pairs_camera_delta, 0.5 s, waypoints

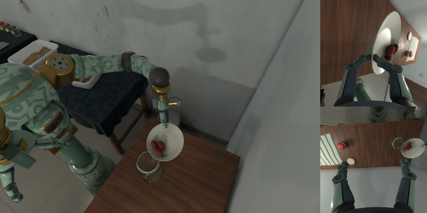R -192 103 291, 7 61 79, 49 -71 51, 83, tips 0 -50 96, 0 49 97. L 21 69 623, 13 97 20, -34 23 -91, 0, tips 0 3 94, 0 -4 94. Camera 699, -7 -61 -79

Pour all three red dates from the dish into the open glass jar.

R: position x=+0 y=+1 z=+0 rotation rx=+0.0 ry=+0.0 rz=-0.1 | L: position x=-4 y=-3 z=-9 rotation rx=+4.6 ry=+4.7 rz=-3.9 grip=+1 thumb thumb_x=+0 thumb_y=-28 thumb_z=-28 index index_x=+0 index_y=+36 index_z=-52
